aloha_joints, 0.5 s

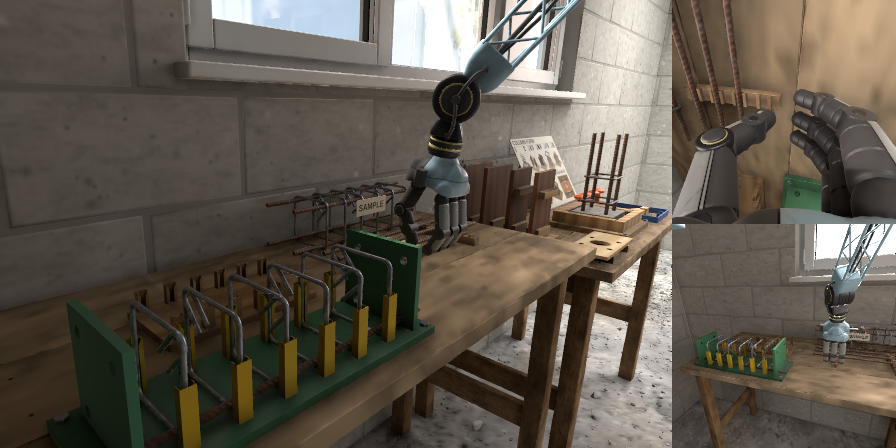R joints 82 86 41 97 80 -31 29, 516 -460 58, 19 -2 -98, -97 14 -19, 19, tips 0 -22 176, 30 20 178, 0 20 178, -30 20 178. Torso joints 830. Camera 132 344 318, 58 -78 -25, -80 -60 2
[1.423, 1.506, 0.720, 1.695, 1.391, -0.549, 0.512, 0.13, 0.000, -0.022, 0.176, 0.030, 0.020, 0.178, 0.000, 0.020, 0.178, -0.030, 0.020, 0.178, 0.830]

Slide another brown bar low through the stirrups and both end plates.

[1.389, 1.598, 0.825, 1.360, 1.705, -0.657, 0.077, 0.13, 0.000, -0.022, 0.176, 0.030, 0.020, 0.178, 0.000, 0.020, 0.178, -0.030, 0.020, 0.178, 0.830]
